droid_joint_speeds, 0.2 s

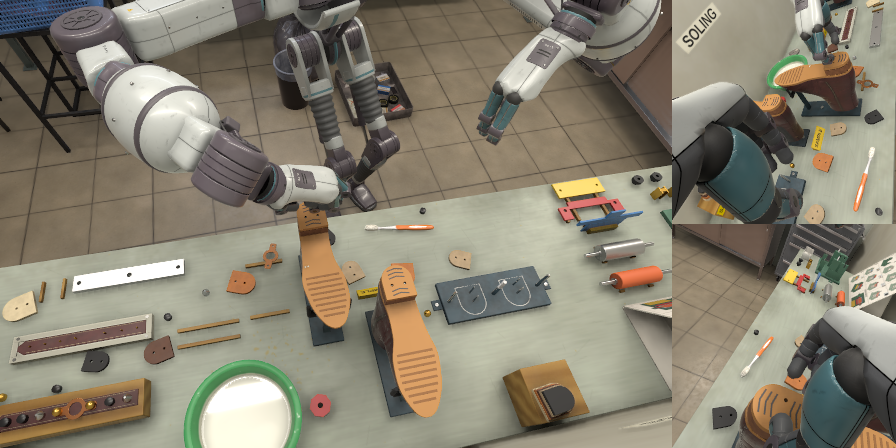R joints 139 90 -102 105 127 -80 -51, 535 -478 250, -15 7 -99, 37 93 1, 27, tips 24 25 133, 25 91 135, 9 54 93. L joints 106 17 -49 107 81 -92 9, 621 -128 373, -1 0 -100, -29 96 0, 31, tips 22 -32 153, 29 -83 155, 5 -84 154. Torso joints 405. Base. Camera 909 -685 909, -41 30 -86, 54 84 3

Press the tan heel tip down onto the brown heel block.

[0.00, 0.04, 0.03, 0.07, -0.09, 0.10, -0.05, 0.80, 0.000, 0.000, 0.000, 0.002, -0.013, 0.000, 0.000, 0.000, 0.000, 0.00, 0.00, 0.00, 0.00, 0.00, 0.00, 0.00, 0.74, 0.000, 0.000, 0.000, 0.000, 0.000, 0.000, 0.000, 0.000, 0.000, 0.000, 0.000, 0.000, 0.00]
